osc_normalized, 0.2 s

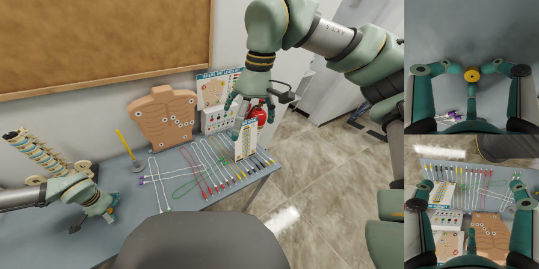R 432 -133 1180, 0 0 -100, 0 100 0, 142, tips 0 -82 147, 71 41 147, -71 41 147. L 306 393 780, 0 0 -100, -24 97 0, 40, tips 0 28 133, 24 -14 133, -25 -14 133. Base. Camera 107 0 1430, 72 -1 -69, -2 -100 0

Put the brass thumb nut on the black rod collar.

[0.000, 0.000, 0.000, 0.000, 0.000, 0.000, -1.00, 0.000, 0.000, 0.000, 0.000, 0.000, 0.000, 0.000, 0.000, 0.000, 0.000, 0.000, 0.000, 0.000, 0.000, 0.000, 0.58, 0.000, -0.051, -0.001, -0.043, 0.031, -0.001, 0.050, 0.025, -0.001, 0.000, 0.000, 0.000]
